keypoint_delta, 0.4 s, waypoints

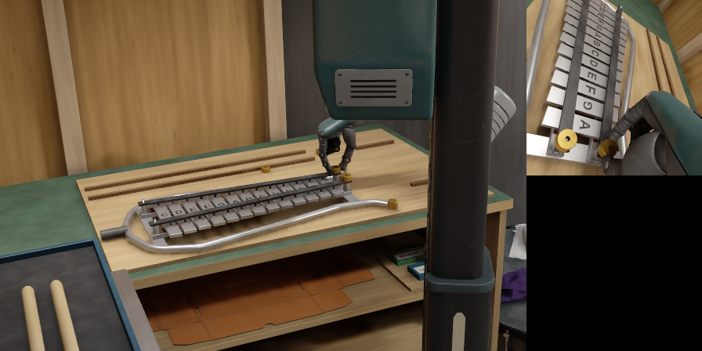R 132 625 1631, -2 100 0, -100 -2 -2, 7, tips 12 32 124, 16 62 125, 7 45 62, -10 43 56, -22 42 51. Base. Camera 692, -2 37 93, 100 5 0

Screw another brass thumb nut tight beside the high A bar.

R501499496488501490514501520t507525490i505476490m500500500r500499500l500500500 B500500500
